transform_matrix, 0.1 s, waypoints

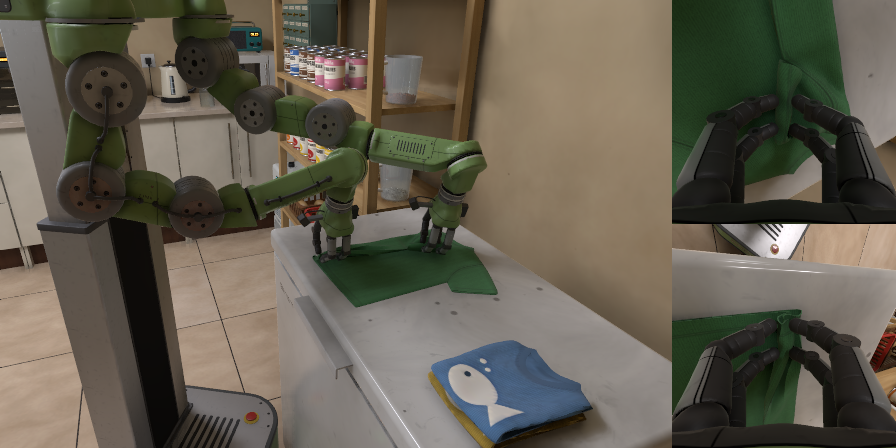R 390 83 27, -20 28 -94, -55 76 34, 12, tips 19 -15 146, 18 13 146, -18 13 146, -18 -14 145. L 636 170 26, -18 26 -95, -16 95 29, 12, tips 19 15 146, 18 -13 145, -18 -14 146, -18 14 145. Base. Camera 560 -907 560, -14 90 -42, 99 16 1
right matrix: -0.814 -0.547 -0.196 0.390 -0.581 0.765 0.279 0.083 -0.002 0.341 -0.940 0.027; gripper: 0.012; thumb: 0.019 -0.015 0.146; index: 0.018 0.013 0.146; middle: -0.018 0.013 0.146; ring: -0.018 -0.014 0.145
left matrix: -0.970 -0.156 -0.184 0.636 -0.201 0.945 0.258 0.170 0.134 0.287 -0.948 0.026; gripper: 0.012; thumb: 0.019 0.015 0.146; index: 0.018 -0.013 0.145; middle: -0.018 -0.014 0.146; ring: -0.018 0.014 0.145
base: 0.000 0.000 0.000

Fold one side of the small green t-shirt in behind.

right matrix: -0.814 -0.550 -0.186 0.391 -0.581 0.767 0.274 0.081 -0.008 0.331 -0.944 0.029; gripper: 0.026; thumb: 0.019 -0.023 0.147; index: 0.018 0.022 0.147; middle: -0.018 0.023 0.147; ring: -0.018 -0.023 0.146
left matrix: -0.970 -0.161 -0.182 0.637 -0.204 0.946 0.253 0.168 0.131 0.282 -0.950 0.029; gripper: 0.027; thumb: 0.019 0.023 0.147; index: 0.018 -0.023 0.146; middle: -0.018 -0.024 0.147; ring: -0.018 0.024 0.146
base: 0.000 0.001 0.000
